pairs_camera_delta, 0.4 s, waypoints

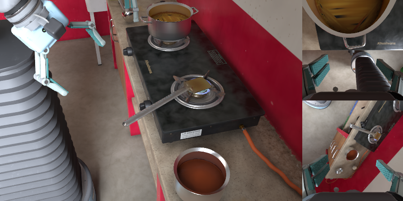R -145 -70 594, 47 55 69, 59 -78 21, 120. L -73 -351 1140, 1 74 67, 23 65 -73, 120. Camera 739, -1 -74 -67

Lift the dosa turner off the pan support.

R: position x=+45 y=+33 z=+43 rotation rx=+15.9 ry=+13.0 rz=+11.2 grip=+1 | L: position x=+0 y=+0 z=+0
